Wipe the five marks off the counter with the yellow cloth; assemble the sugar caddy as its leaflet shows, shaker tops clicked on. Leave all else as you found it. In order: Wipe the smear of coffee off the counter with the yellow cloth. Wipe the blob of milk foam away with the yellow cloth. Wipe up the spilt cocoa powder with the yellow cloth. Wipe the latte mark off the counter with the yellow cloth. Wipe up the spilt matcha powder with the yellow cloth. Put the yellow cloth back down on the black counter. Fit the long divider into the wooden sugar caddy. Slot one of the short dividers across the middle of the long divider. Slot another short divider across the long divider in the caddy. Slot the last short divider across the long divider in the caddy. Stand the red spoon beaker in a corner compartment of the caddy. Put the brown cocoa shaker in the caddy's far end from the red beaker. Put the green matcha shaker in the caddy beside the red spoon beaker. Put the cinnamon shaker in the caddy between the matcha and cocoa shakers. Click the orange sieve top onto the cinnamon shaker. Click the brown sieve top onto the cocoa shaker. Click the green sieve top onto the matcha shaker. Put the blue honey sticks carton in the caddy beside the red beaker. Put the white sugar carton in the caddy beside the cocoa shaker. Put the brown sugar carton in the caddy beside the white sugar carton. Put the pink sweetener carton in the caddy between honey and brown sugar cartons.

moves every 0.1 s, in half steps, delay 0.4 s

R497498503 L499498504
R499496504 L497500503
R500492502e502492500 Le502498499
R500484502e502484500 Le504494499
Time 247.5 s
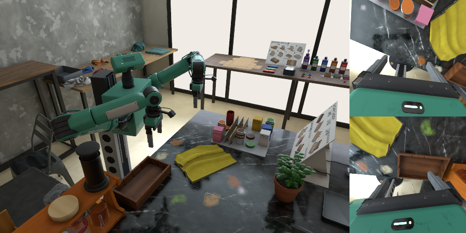C529 R471658482500600500474500403110e384624458 L529659573500600500474500404110e529618665

R497478503e502478499 L500498502e506490499
R497472503e502474499 L500500502e508488500
R497468503e502468500 Le508484500
R500464502e502462500 Le508482500
R499460504e502458500 Le510480500
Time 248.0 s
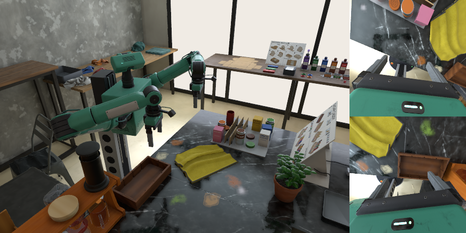C529 R471657482500600501474500403110e384623458 L529659573500600500474500404110e530618665

R497456503e502456499 Le510478500
R497454503e502456499 Le510478500
R498454501e504456501 Le510478500
R500456502e504456501 Le508478500
